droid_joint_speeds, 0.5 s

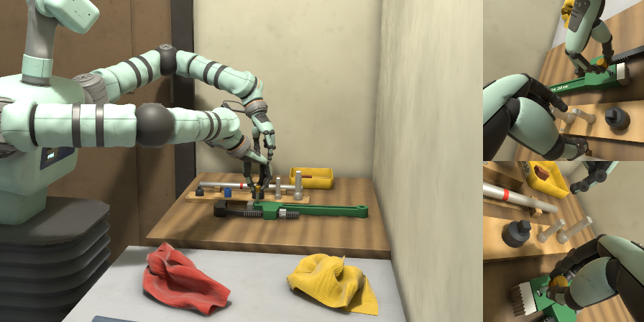R joints 104 10 -83 65 -136 64 -144, 563 188 67, 5 -1 -100, 81 58 4, 7, tips 12 29 104, 20 47 105, 5 50 105. L joints 105 86 -101 94 138 -48 -21, 568 309 129, 1 1 -100, -66 75 0, 26, tips 12 -13 104, 13 -66 106, 5 -37 62. Torso joints 186. Base. Camera 730 -1292 496, -14 96 -23, 99 14 0

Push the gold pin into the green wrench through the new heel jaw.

[0.00, 0.00, 0.01, 0.01, -0.01, 0.01, 0.00, 1.00, 0.000, 0.000, 0.000, 0.000, 0.000, 0.000, 0.000, 0.000, 0.000, -0.29, -0.15, 0.37, -0.43, 0.60, -0.67, -0.73, 0.68, 0.000, 0.000, 0.000, 0.000, 0.000, 0.000, 0.000, 0.000, 0.000, -0.001, 0.000, 0.000, 0.000]
